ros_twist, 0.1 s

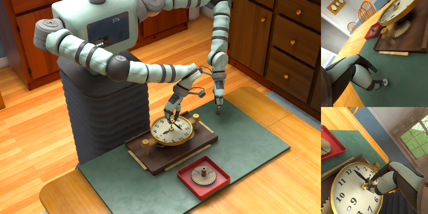R 419 71 142, 0 0 -100, 3 -100 0, 4, tips 13 27 104, 13 50 106, 6 37 53. L 392 337 72, 0 0 -100, -87 49 0, 16, tips 12 -20 104, 13 -60 105, 5 -37 62. Base. Camera 1453 -682 1264, -64 43 -63, 58 81 -3

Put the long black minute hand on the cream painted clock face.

right_twist: {linear: {x: 0.003, y: -0.001, z: -0.004}, angular: {x: -0.01, y: 0.01, z: 0.03}}
right_gripper: {position: 0.000}
right_thumb: {thumb_x: 0.000, thumb_y: 0.000, thumb_z: 0.000}
right_index: {index_x: 0.000, index_y: 0.000, index_z: 0.000}
right_middle: {middle_x: 0.000, middle_y: 0.000, middle_z: 0.000}
left_twist: {linear: {x: -0.004, y: 0.026, z: -0.035}, angular: {x: -0.01, y: 0.00, z: -0.04}}
left_gripper: {position: 0.016}
left_thumb: {thumb_x: 0.000, thumb_y: 0.000, thumb_z: 0.000}
left_index: {index_x: 0.000, index_y: 0.000, index_z: 0.000}
left_middle: {middle_x: 0.000, middle_y: 0.000, middle_z: 0.000}
cmd_vel: {linear: {x: 0.000, y: 0.000}, angular: {z: 0.00}}
